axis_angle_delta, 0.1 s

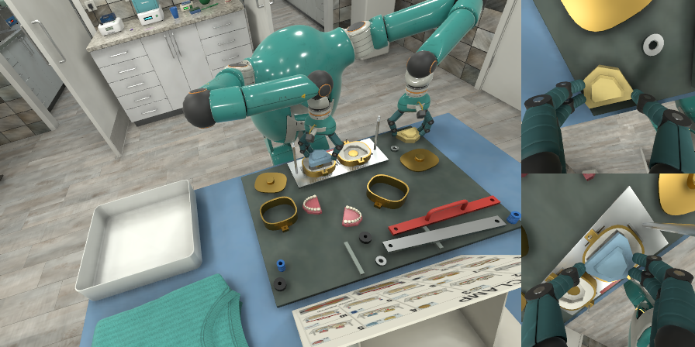R 388 -91 83, 0 -1 -100, -73 -68 1, 63, tips 0 -41 145, 12 42 146, -12 37 146. L 390 232 34, 1 2 -100, -46 -89 -2, 64, tips 0 41 145, 12 -40 146, -12 -40 147. Base. Camera 988 -393 686, -71 12 -70, 33 93 -18

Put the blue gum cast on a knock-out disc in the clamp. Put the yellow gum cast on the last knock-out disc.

right position: 0.0 0.0 -0.4; rotation: 0.26 -0.21 0.94 0.3; gripper: 4.8; thumb: 0.0 3.6 -1.1; index: 0.0 -3.0 -0.6; middle: 0.0 -3.0 -0.7
left position: 0.0 0.0 0.0; gripper: 4.9; thumb: 0.0 -3.6 -1.1; index: 0.0 2.9 -0.7; middle: 0.0 3.0 -0.7
base: 0.0 0.0 0.0
